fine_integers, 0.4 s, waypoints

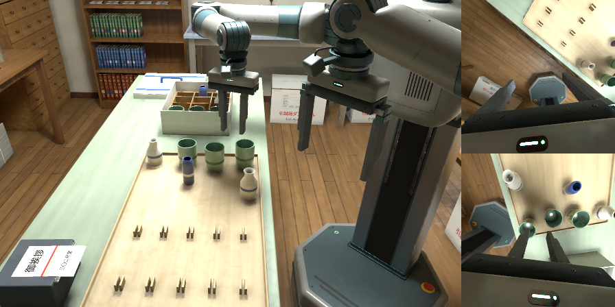R 445 -319 132, 0 0 -100, 44 -90 0, 45. L 550 67 257, 0 0 -100, 0 -100 0, 128. Base. Camera 1094 366 632, -58 -62 -53, -73 68 0
44505,-31866,13234,30588,7051,-66,4506,54994,6670,25682,-31388,-7,28,12800,0,0,0

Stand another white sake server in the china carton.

52005,-17824,11835,30627,7068,16,4506,54991,6742,25677,-31406,-3,39,12800,7,7,-3
